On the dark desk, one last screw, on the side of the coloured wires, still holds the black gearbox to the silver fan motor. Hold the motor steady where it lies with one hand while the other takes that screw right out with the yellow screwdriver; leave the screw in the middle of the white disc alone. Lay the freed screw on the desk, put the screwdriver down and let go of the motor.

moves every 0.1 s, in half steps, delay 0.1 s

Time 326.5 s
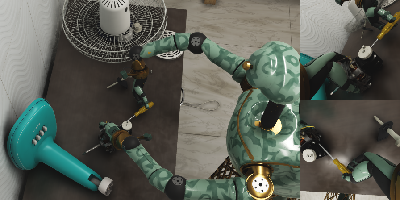C560 R505890468542538418471592527010t514527605i517550606m504549605e547835498 L475890438488599512560517422071t504501604i519416606m503419605e527838372

R504494496545500531500
R504488494557502544500
R506488494564502550500
R508490490568500552500
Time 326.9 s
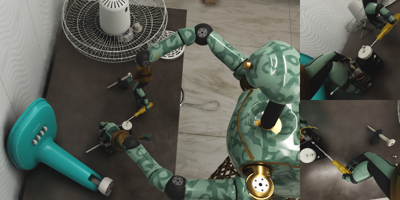C560 R504889468531568433454572552010t513526605i518549606m504549605e553824501 L475890438488599512560517422071t504501604i519416606m503419605e527838372

R510492488568500550500e492420432
R510494488568500550500e477444413
R508496490562500548500
R506496494535500531500
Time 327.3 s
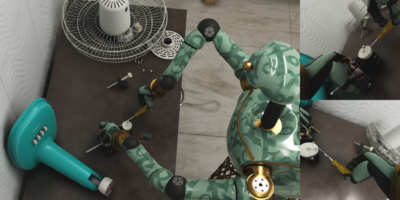C560 R505889467498598478436515575010t513526605i518549606m504549605e552807489 L475890438488599512560517422071t504501604i519416606m503419605e527838372

R506498500506500508500
R504502508480502485500
R500504510459502469500
R496504508449500462500
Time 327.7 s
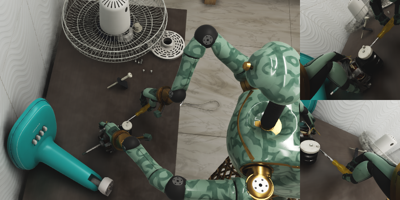C560 R506888468489599488435503576010t513526605i518549606m504549605e551805485 L475890438488599512560517422071t504501604i519416606m504419605e527838372

R494502506449498462500
R494504504451498464500
R498506502453498466500
R498506502457498469500
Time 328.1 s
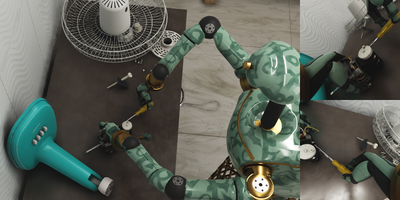C560 R505889468516586452443548567010t512526605i518549606m504549605e555813498 L475890438488599512560517422071t504501604i519416606m504419605e527838372

R498506502459500469500
R500506500461500471500
R500506500463498473500
R500506498467498475500t504518494
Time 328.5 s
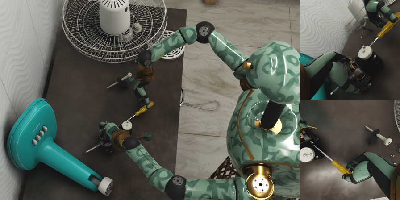C560 R505889468534560428458578546010t512526605i518549606m504549605e552826501 L475890438488599512560517422071t504501603i519416606m504419605e527838372

R500504498471500479500
R502502498482500489500
hold
hold
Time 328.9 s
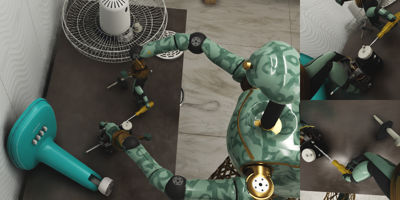C560 R505890468542538418471592527010t513526605i518549606m504549605e548835498 L475890438488599512560517422071t504501603i519416606m504419605e527838372

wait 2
R502500498
R504500500
R506500500502502498500
R504500498502504498500
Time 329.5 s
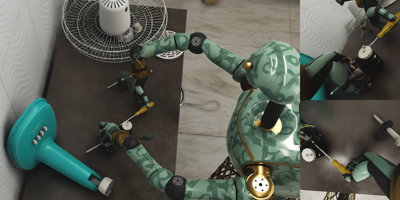C560 R505890468542538418471592528010t513526605i518549606m504549605e548835498 L475890438488599512560517422071t504501603i519416606m504419605e527838372

R504500498500504500500
R504502498500504500500
hold
hold
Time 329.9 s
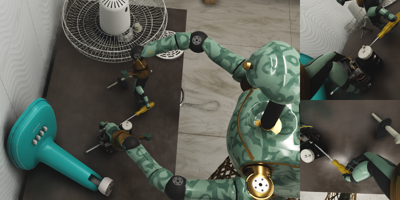C560 R506890468540538417472592529010t513526605i518549606m504549605e549834499 L475890438488599512560517422071t504501603i519416606m504419605e527838372

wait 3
R504496496
hold
R504498496
R504498498
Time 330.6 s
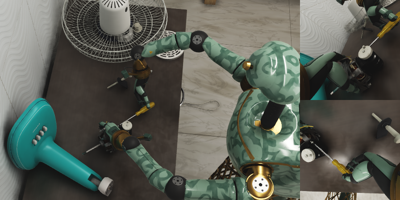C560 R506890468540538417472592529010t513526605i518549606m504549605e549834500 L475890438488599512560517422071t504501603i519416606m504419605e527838372

hold
hold
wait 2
R500500498
R500500496
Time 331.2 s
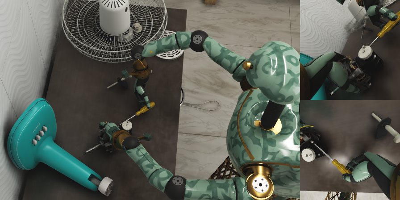C560 R506889468540538417472592529010t513526605i518549606m504549605e549834500 L475890438488599512560517422071t504501603i519416606m504419605e527838372

R500500496
R498500496
R498500496
hold
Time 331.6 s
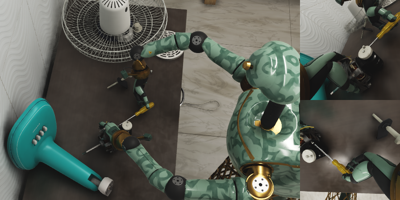C560 R505890468540538417472592529010t513526605i518549606m504549605e549834499 L475890438488599512560517422071t504501603i519416606m504419605e527838372

hold
R502500496500502500500
hold
hold
R498498496
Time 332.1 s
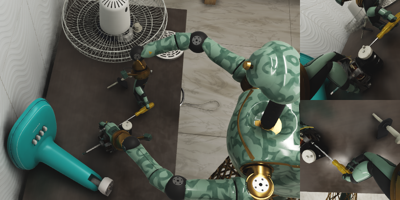C560 R505890468540538416473592529010t513526605i518549606m504549605e549834499 L475890438488599512560517422071t504501603i519416606m504419605e527838372

R496498494504500502500
R498496494521500517500
R500492494543500531500
R502490492559500542500
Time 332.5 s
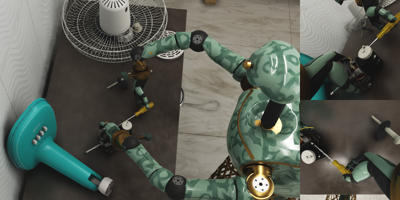C560 R505890468538546420468588535010t512526605i518549606m504549605e550831500 L475890438488599512560517422071t504501603i518416606m503419605e527838372

R504488488566500548500
R504488486568498552500t505518493
R506490486570498552500
R508492486570500550500
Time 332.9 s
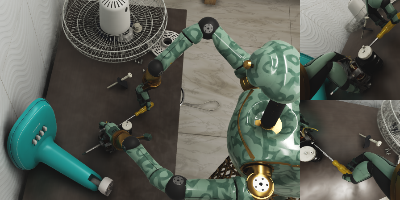C560 R505889468514587452444547569010t512526605i518549606m504549605e554812496 L475890438488599512560517422071t504501603i518416606m503419605e527838372

R506494488562500548500
R506496494537498531500
R506498500510498508500
R502502506482500485500
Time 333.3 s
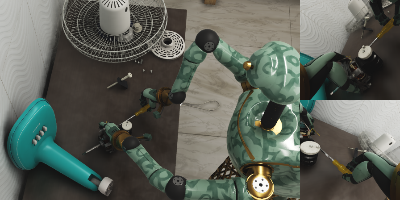C560 R505888467484599493437496578010t513526604i518549606m504549605e550802476 L475890438488599512560517422071t504501604i519416606m503419605e527838372

R498504508459502469500e518510569
R496502508449500464500e519526583
R496502506449500464500e513546582
R498504504451500466500
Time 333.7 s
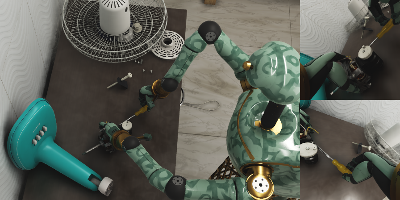C560 R505889468503595469440527575010t514526604i518549606m504549605e554804487 L475890438488599512560517422071t504501604i519416606m504419605e527838372

R498506504453498466500
R498508502455498469500
R500506500457500471500
R502506500461500473500
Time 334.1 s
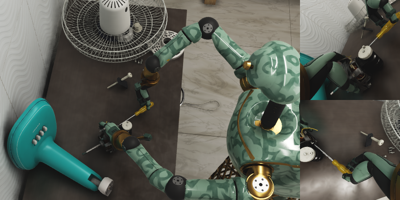C560 R505889468525574437451565558010t513526604i518549606m504549605e554818500 L475890438488599512560517422071t504501603i519416606m504419605e527838372

R500506500463498473500
R500506500467500475500
R500504498471500479500
R502502498482500489500
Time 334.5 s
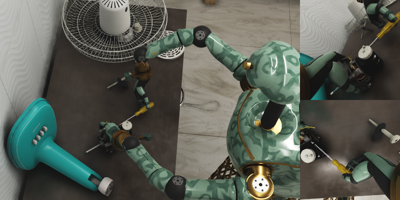C560 R505889468537547420468588536010t514527604i518549606m504549605e550830500 L475890438488599512560517422071t504501603i519416606m504419605e527838372

hold
hold
hold
hold
R498500496
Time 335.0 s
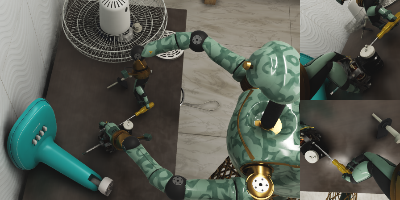C560 R505889468539538416472592529010t514527604i518549606m504549605e549833499 L475890438488599512560517422071t504501603i519416606m504419605e527838372

R496500494500500498500
R496500494
hold
hold
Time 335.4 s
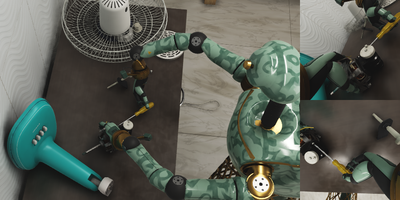C560 R505890468540538416473592529010t513527604i518549606m504549605e548834498 L475890438488599512560517422071t504501603i518416606m503419605e527838372

hold
hold
R500496494523500517500e515476517
R500492494547500534500
R502486492559500544500
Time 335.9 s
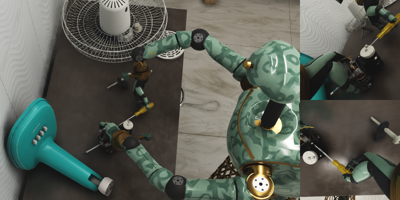C560 R505890468537551422466585539010t512527604i518549606m504550605e549832500 L475890438488599512560517422071t504501604i518416606m503419605e527838372

R502488490566500548500
R504488486570500552500
R506490486570498552500
R508492486568498550500
